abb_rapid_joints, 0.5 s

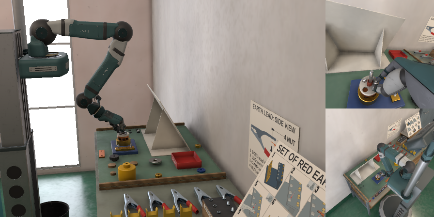R joints 1 85 132 -84 44, 377 27 102, 30 41 -86, 82 -58 0, 1, tips 15 36 124, 16 60 126, 7 44 66. Torso joints 903. Base. Camera 237 -1801 685, 18 95 -25, 98 -19 -1
MoveAbsJ [1.3,85.2,132.3,-84.3,44.4], vmax, fine, tool0;
g_MoveTo 1.4;
Set_thumb [15.2,35.6,124.5];
Set_index [15.5,59.8,125.5];
Set_middle [6.7,44.3,65.6];
Set_torso [902.8];
Set_base [0.0,0.0,0.0];

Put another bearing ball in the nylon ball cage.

MoveAbsJ [1.2,86.6,130.9,-84.3,44.4], vmax, fine, tool0;
g_MoveTo 0.0;
Set_thumb [15.9,43.2,122.4];
Set_index [16.4,52.9,123.3];
Set_middle [6.6,44.2,65.0];
Set_base [0.1,0.0,0.0];
